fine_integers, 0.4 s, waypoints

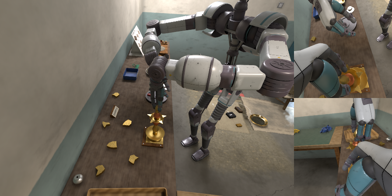R 545 48 222, -43 40 -80, 69 73 -1, 29, tips 21 24 153, 22 92 155, 9 54 93. L 696 188 258, 7 37 -92, 18 91 38, 35, tips 22 -30 153, 33 -86 155, 9 -86 155. Base. Camera 1062 763 839, -36 -70 -61, -90 43 4
54502,4777,22154,-9411,-23514,-3011,2883,2138,2390,15312,2208,9192,15481,874,5434,9273,69628,18777,25805,2953,30362,6009,3510,2194,-3021,15323,3342,-8593,15508,927,-8550,15499,0,0,0

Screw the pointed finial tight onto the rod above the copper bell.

54558,4786,22241,-9409,-23525,-3021,2874,2152,2350,15312,2207,9174,15482,873,5441,9290,70016,18767,25904,-9726,30568,5899,3495,2178,-2992,15325,3390,-8660,15509,925,-8557,15495,-1,-15,2
